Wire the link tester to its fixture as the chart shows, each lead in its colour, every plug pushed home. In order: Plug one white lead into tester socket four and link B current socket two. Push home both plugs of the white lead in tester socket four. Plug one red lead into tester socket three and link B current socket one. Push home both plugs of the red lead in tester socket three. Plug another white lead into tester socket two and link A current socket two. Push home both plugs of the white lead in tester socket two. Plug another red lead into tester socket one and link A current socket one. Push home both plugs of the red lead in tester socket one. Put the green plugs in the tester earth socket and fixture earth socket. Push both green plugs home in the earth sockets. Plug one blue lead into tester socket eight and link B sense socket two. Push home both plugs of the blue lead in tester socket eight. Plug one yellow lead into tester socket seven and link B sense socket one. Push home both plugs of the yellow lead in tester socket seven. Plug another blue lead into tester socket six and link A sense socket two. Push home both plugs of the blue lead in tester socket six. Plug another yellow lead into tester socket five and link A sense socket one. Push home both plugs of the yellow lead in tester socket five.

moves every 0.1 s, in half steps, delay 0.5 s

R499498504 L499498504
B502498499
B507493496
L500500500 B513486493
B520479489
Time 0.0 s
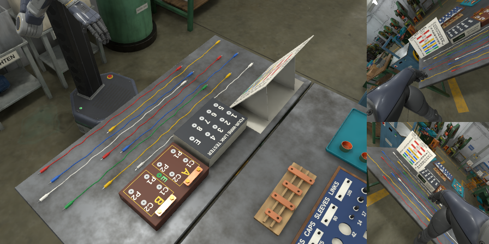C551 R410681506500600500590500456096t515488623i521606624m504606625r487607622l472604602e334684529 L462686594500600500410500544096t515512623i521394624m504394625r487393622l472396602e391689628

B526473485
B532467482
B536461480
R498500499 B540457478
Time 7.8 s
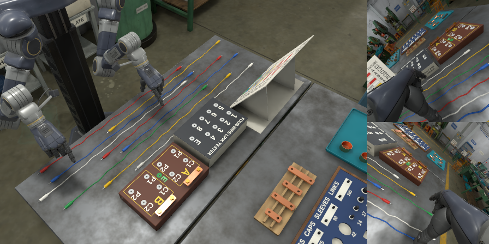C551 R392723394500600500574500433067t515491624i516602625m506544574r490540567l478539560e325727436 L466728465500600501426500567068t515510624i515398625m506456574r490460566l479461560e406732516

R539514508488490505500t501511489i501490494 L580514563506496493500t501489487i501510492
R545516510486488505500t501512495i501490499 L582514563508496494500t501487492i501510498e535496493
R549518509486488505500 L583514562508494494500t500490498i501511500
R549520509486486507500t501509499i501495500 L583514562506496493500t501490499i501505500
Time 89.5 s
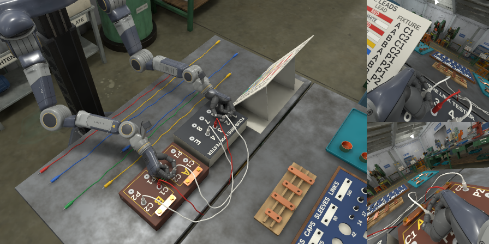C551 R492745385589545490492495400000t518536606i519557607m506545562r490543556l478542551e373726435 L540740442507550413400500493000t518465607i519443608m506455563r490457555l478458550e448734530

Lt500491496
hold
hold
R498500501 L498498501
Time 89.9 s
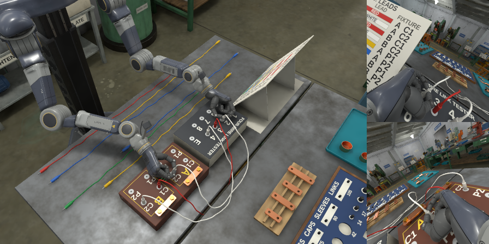C551 R492745385589545490492495400000t518536606i519557607m506545562r490543556l478542551e373726435 L540740442507550413400500493000t519465607i521444608m506455563r490457555l478458550e448734530

R496500501498500499500 L497498503
R493502502 L498498508
R491502502496500501500t501509497i501490493 L497500510
R489502501t501511496i502488492 L497502510501502498500
R489504501498498501500t501513494i503487491 L497502512t501490495i500510493
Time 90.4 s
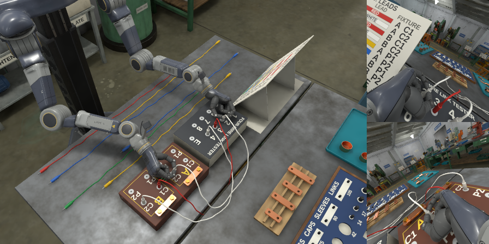C551 R492745385589545490492495400000t518536606i519557607m506545562r490543556l478542551e373726435 L540740442507550413400500493000t518464607i521444608m506455563r490457555l478458550e448734530

R491504502497498503500t502515492i504485489 L497504512501500498500t501488493i500512492l500500501
R491504502497498505500t501517491i504484488 L497504512502500499500t502486492i502514491
R491504502t501518490i504483487 L497504510t501484490i502516489
Lt501482489i502517488
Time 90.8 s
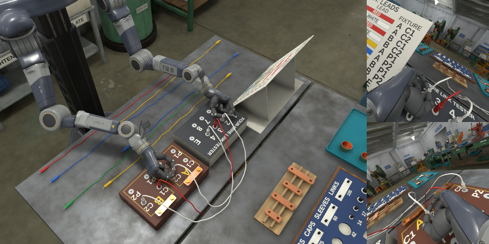C551 R490745385589545489492493401000t519536606i519557607m506545562r490543556l478542551e372727436 L540740444506549413400501493000t519465607i521444608m506455563r490457555l478458550e448735531

Lt501480487i504519486
hold
hold
hold
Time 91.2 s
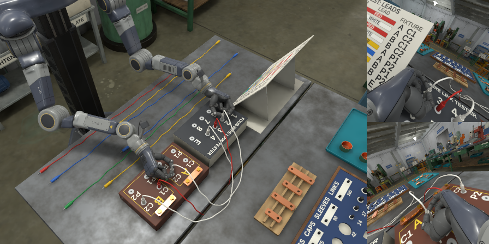C551 R489746385588547490493490401000t520536606i519557607m506545562r490543556l478542551e370727435 L540740445507550414400502493001t519465607i519443608m506455563r490457555l478458551e447736532

R497506503499500502500 L498506501
R497510503 L498508501502500501500
R497512503500500506500 L498510501506500502500
R497512503502500509500 L498512501508500502500
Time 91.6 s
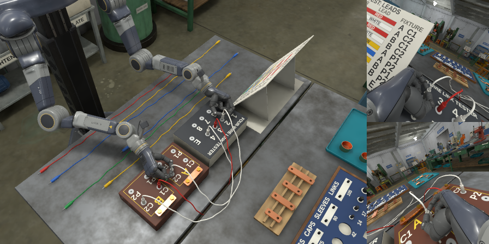C551 R489746385588547490493490401000t520536606i519557607m506545562r490543556l478542551e370728435 L540740445507550414400502493001t519465607i519443608m506455563r490457555l478458551e447736532

R499510502502500507500 L498514501508500502500
R499510504502500507500 L496510501506500502500
R497510503
hold
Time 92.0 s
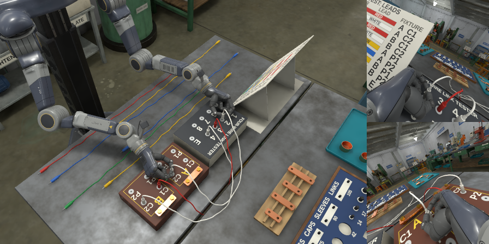C551 R489747385587548490494490401000t520536606i519557607m506545562r490543556l478542551e370727435 L540740445507551414400503493001t519465607i519443608m506455563r490457555l478458551e448736532

hold
R497504503 L498504501
R497498503t499514493i503486491 L498498501t500485491i503515490
Rt499505498i501495498 L497498503502500501500t500494497i501506497
